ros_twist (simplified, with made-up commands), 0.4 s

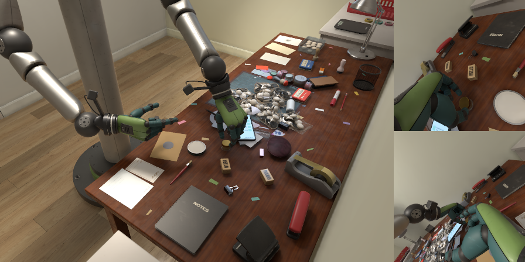R 563 -10 123, -4 100 -4, 100 4 0, 54, tips 16 1 125, 15 97 126, 6 44 74, -10 40 66, -22 39 59. L 703 124 39, 0 0 -100, -100 8 0, 17, tips 16 -25 123, 16 -70 124, 6 -43 73, -10 -40 65, -21 -39 59. Camera 1168 -361 648, -59 47 -65, 62 79 0

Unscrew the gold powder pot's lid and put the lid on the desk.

right_twist: {linear: {x: 0.000, y: 0.000, z: 0.000}, angular: {x: 0.00, y: 0.00, z: 0.00}}
right_gripper: {position: 0.033}
right_thumb: {thumb_x: 0.000, thumb_y: 0.020, thumb_z: 0.001}
right_index: {index_x: 0.000, index_y: -0.035, index_z: 0.000}
right_middle: {middle_x: 0.000, middle_y: 0.000, middle_z: 0.000}
right_ring: {ring_x: 0.000, ring_y: 0.000, ring_z: 0.000}
right_little: {little_x: 0.000, little_y: 0.000, little_z: 0.000}
left_twist: {linear: {x: 0.000, y: 0.000, z: -0.029}, angular: {x: -0.01, y: -0.01, z: 0.00}}
left_gripper: {position: 0.024}
left_thumb: {thumb_x: -0.002, thumb_y: 0.015, thumb_z: 0.003}
left_index: {index_x: -0.002, index_y: -0.011, index_z: 0.003}
left_middle: {middle_x: 0.000, middle_y: 0.000, middle_z: 0.000}
left_ring: {ring_x: 0.000, ring_y: 0.000, ring_z: 0.000}
left_little: {little_x: 0.000, little_y: 0.000, little_z: 0.000}
